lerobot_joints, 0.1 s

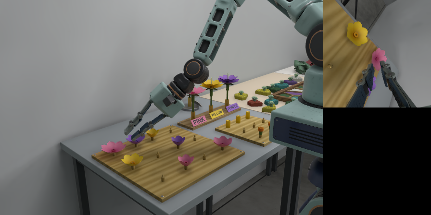R joints 18 53 40 126 -13 -24 -134, 509 278 81, 45 59 -67, 36 57 74, 20. Torso joints 384. Base. Camera -254 817 475, 71 -62 -32, -67 -75 -4
{"j1.pos": 18.3, "j2.pos": 53.2, "j3.pos": 40.3, "j4.pos": 126.0, "j5.pos": -12.6, "j6.pos": -24.4, "j7.pos": -134.0, "grip.pos": 15, "t1.pos": 384.1, "forward.pos": 0.0, "left.pos": 0.0, "turn_left.pos": 0.0}

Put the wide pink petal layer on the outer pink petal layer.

{"j1.pos": 17.9, "j2.pos": 54.9, "j3.pos": 39.5, "j4.pos": 125.0, "j5.pos": -13.3, "j6.pos": -24.9, "j7.pos": -134.3, "grip.pos": 15, "t1.pos": 384.1, "forward.pos": 0.0, "left.pos": 0.0, "turn_left.pos": 0.0}
